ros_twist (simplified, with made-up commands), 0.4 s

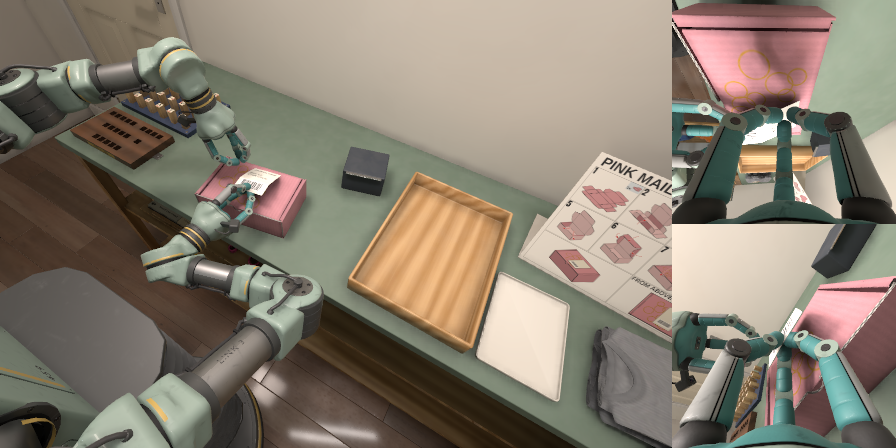R 560 20 115, 100 -1 0, 0 0 -100, 0, tips 0 -8 147, 6 3 146, -5 4 146. L 621 88 137, 15 -28 -95, 75 66 -8, 5, tips 0 12 144, 9 -5 144, -9 -5 144. Base. Camera 209 -388 680, 54 25 -80, 50 -86 7

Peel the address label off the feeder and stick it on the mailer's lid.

right_twist: {linear: {x: -0.002, y: 0.002, z: 0.000}, angular: {x: 0.00, y: 0.00, z: 0.00}}
right_gripper: {position: 0.000}
right_thumb: {thumb_x: 0.000, thumb_y: 0.000, thumb_z: 0.000}
right_index: {index_x: 0.000, index_y: 0.000, index_z: 0.000}
right_middle: {middle_x: 0.000, middle_y: 0.000, middle_z: 0.000}
left_twist: {linear: {x: 0.000, y: 0.000, z: 0.000}, angular: {x: 0.00, y: 0.00, z: 0.00}}
left_gripper: {position: 0.019}
left_thumb: {thumb_x: 0.000, thumb_y: 0.000, thumb_z: 0.000}
left_index: {index_x: 0.000, index_y: 0.000, index_z: 0.000}
left_middle: {middle_x: 0.000, middle_y: 0.000, middle_z: 0.000}
cmd_vel: {linear: {x: 0.000, y: 0.000}, angular: {z: 0.000}}
